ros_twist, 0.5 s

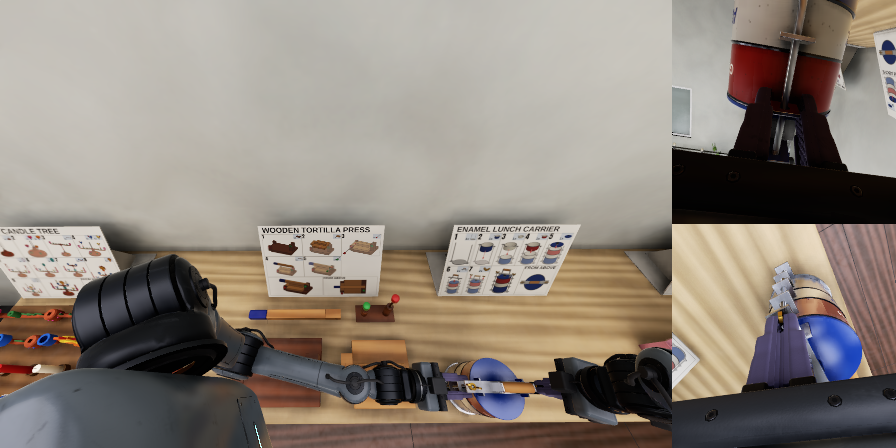R 611 -181 228, 0 0 -100, -74 -68 0, 3. L 475 -97 163, 83 -50 -25, 52 86 1, 24. Base. Head 60 54. Camera 197 63 867, 29 51 -81, 87 -50 0

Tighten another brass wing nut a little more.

right_twist: {linear: {x: 0.000, y: 0.000, z: 0.000}, angular: {x: 0.00, y: 0.00, z: -0.01}}
right_gripper: {position: 0.034}
left_twist: {linear: {x: 0.000, y: 0.000, z: 0.000}, angular: {x: 0.00, y: 0.00, z: 0.00}}
left_gripper: {position: 0.045}
cmd_vel: {linear: {x: 0.000, y: 0.000}, angular: {z: 0.000}}
head: {pan: 0.00, tilt: 0.00}
